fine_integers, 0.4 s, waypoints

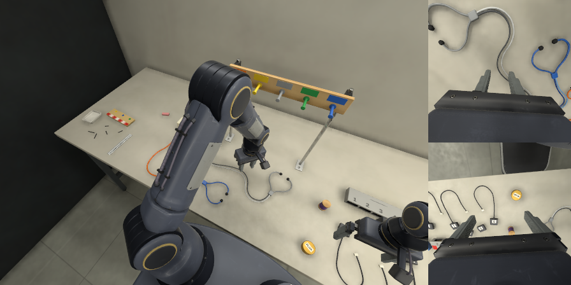R 308 -281 186, 0 0 -100, 0 100 0, 110. L 464 103 78, 0 0 -100, -72 69 0, 40. Base. Camera 39 34 770, 54 29 -79, 46 -89 0
30765,-28061,18556,-1,-31401,2,11000,46409,10259,7811,-12355,28883,36,3997,0,0,0

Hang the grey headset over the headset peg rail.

30792,-28065,18539,-1,-31407,9,11000,46021,9577,1094,-12068,29020,73,3997,8,-10,0
